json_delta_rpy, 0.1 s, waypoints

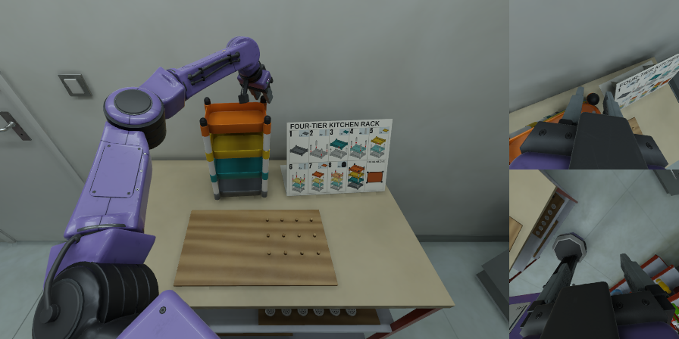R 372 -454 475, 0 0 -100, 0 -100 0, 94. L 725 481 375, 58 6 -81, 11 -99 0, 38. Base. Head 38 44. Camera 115 50 733, 57 44 -69, 61 -79 0

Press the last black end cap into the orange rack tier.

{"right": {"position": {"x": 0.1, "y": 0.7, "z": 0.6}}, "left": {"position": {"x": 0.0, "y": 0.3, "z": 0.4}, "rotation": {"roll": -0.2, "pitch": -0.3, "yaw": -0.1}}, "base": {"forward": 1.1, "left": -0.1, "turn_left": 0.1}, "head": {"pan": -0.2, "tilt": 0.0}}
